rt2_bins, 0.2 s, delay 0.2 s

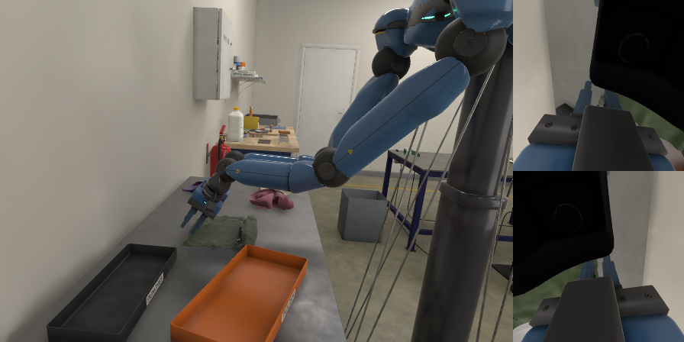R 679 -162 39, 52 -1 -86, 86 -2 52, 18. L 684 -41 39, 52 -1 -85, -85 2 -52, 26. Base. Camera 442 892 469, 4 -97 -24, -100 -6 5

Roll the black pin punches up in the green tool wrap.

0 120 117 139 128 145 128 184 107 130 140 128 145 128 64 128 128 128
